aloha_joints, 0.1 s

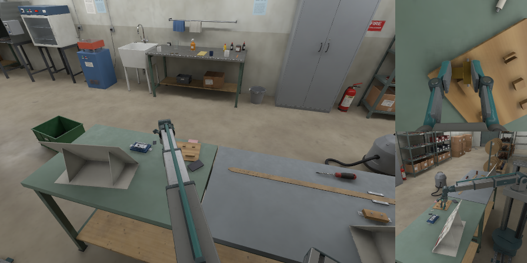R joints 40 83 196 184 0 -72 -42, 724 -564 878, 15 -12 -98, 3 -99 13, 31. Torso joints 710. Base. Camera 6 99 1716, 47 -66 -58, -81 -58 0
[0.697, 1.453, 0.196, 0.184, 0.001, -1.256, -0.732, 0.32, 0.710, 0.000, 0.000, 0.000]

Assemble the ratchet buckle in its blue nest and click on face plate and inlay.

[0.682, 1.478, 0.190, 0.178, -0.004, -1.206, -0.621, 0.26, 0.710, 0.000, 0.000, 0.000]
